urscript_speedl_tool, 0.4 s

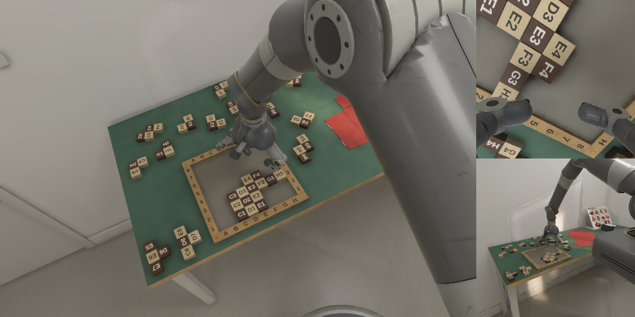R -28 713 468, -1 100 0, -81 -1 59, 47, tips 0 -36 159, 30 120 161, 0 34 161, -30 118 162. Base. Camera 775, -10 83 55, 99 12 0

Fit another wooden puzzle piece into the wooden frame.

speedl(in_tool([-0.050, 0.129, 0.009, -0.02, 0.03, -1.32]), a=5)
rq_move(177)
set_thumb([0.000, 0.000, 0.000])
set_index([0.000, 0.002, -0.003])
set_middle([0.000, 0.000, -0.002])
set_ring([0.000, 0.004, -0.002])
set_base([0.000, 0.000, 0.000])
